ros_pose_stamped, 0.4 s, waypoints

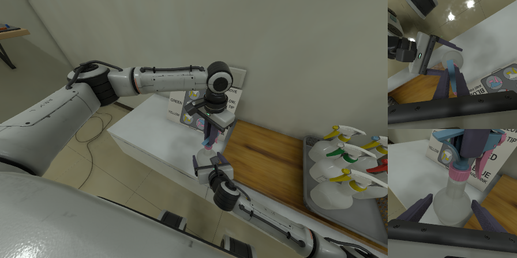R 465 69 445, 73 38 -56, 46 -89 0, 110. L 459 67 586, 0 0 -100, 52 86 0, 15. Base. Camera 145 25 999, 63 21 -74, 32 -95 0
right_pose: {position: {x: 0.4647, y: 0.0694, z: 0.4445}, orientation: {x: -0.858, y: -0.211, z: -0.455, w: 0.111}}
right_gripper: {position: 0.1098}
left_pose: {position: {x: 0.4592, y: 0.0669, z: 0.5860}, orientation: {x: 0.268, y: 0.963, z: 0.000, w: 0.000}}
left_gripper: {position: 0.0150}
base: {forward: 0.0000, left: 0.0000, turn_left: 0.000}

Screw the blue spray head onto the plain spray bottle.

right_pose: {position: {x: 0.4645, y: 0.0694, z: 0.4444}, orientation: {x: -0.858, y: -0.211, z: -0.455, w: 0.111}}
left_pose: {position: {x: 0.4595, y: 0.0670, z: 0.5858}, orientation: {x: -0.169, y: 0.986, z: 0.002, w: 0.002}}
left_gripper: {position: 0.0002}
